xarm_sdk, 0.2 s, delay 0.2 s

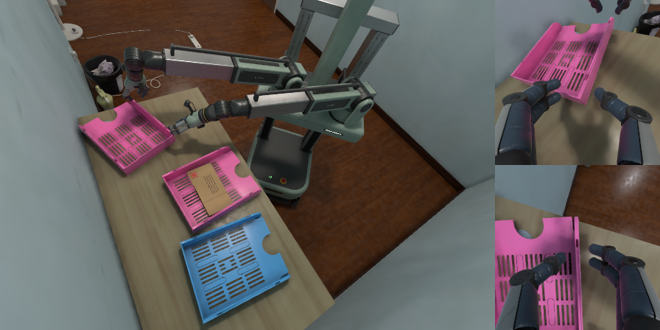R 357 -811 112, -13 -31 -94, -91 42 -1, 34, tips 0 -26 146, 12 25 147, -12 25 147. L 450 -581 110, 14 -79 -59, -95 7 -31, 49, tips 0 34 145, 12 -33 146, -12 -33 146. Camera 1017 -233 894, -52 0 -85, -25 96 15
right.set_servo_cartesian([356.7, -810.6, 111.9, -179.1, -19.4, -115.2])
right.set_gripper_position(226)
right.move_thumb(0.0, -25.9, 145.8)
right.move_index(11.5, 24.8, 146.7)
right.move_middle(-11.5, 24.8, 146.7)
left.set_servo_cartesian([449.6, -581.3, 109.5, -152.5, -48.0, -115.3])
left.set_gripper_position(332)
left.move_thumb(0.0, 33.5, 145.4)
left.move_index(11.5, -32.8, 146.3)
left.move_middle(-11.5, -32.8, 146.3)

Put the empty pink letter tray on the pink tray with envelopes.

right.set_servo_cartesian([357.0, -811.0, 105.4, -179.1, -19.4, -115.2])
right.set_gripper_position(228)
right.move_thumb(0.0, -25.8, 145.8)
right.move_index(11.5, 25.2, 146.8)
right.move_middle(-11.5, 25.2, 146.8)
left.set_servo_cartesian([449.9, -581.1, 102.9, -152.5, -48.0, -115.2])
left.set_gripper_position(336)
left.move_thumb(0.0, 33.8, 145.5)
left.move_index(11.5, -33.2, 146.3)
left.move_middle(-11.5, -33.2, 146.3)
